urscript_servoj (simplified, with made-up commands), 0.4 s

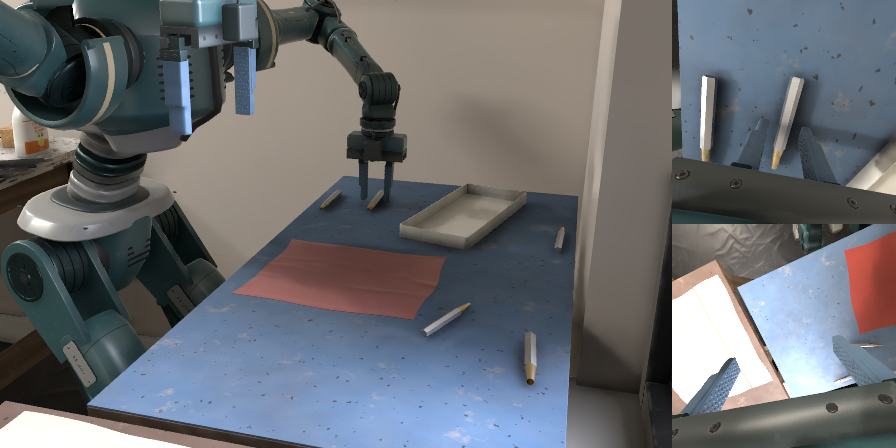R joints 148 63 -126 104 -63 102 -145, 391 -345 313, 0 0 -100, 0 100 0, 110. L joints 20 93 -43 132 76 -70 -37, 282 363 23, 0 -1 -100, 98 18 0, 36. Torso joints 313. Base. Camera 878 -1055 475, -41 85 -32, 90 44 1
right: servoj([2.5824, 1.1055, -2.1998, 1.8095, -1.1061, 1.7717, -2.5279])
right: rq_move(0)
left: servoj([0.3408, 1.6288, -0.7591, 2.3005, 1.3295, -1.2222, -0.6493])
left: rq_move(172)
set_torso([0.313])
set_base([0.000, 0.000, 0.0000])

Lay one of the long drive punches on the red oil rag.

left: servoj([0.3279, 1.6155, -0.7718, 2.2934, 1.2981, -1.2074, -0.6420])
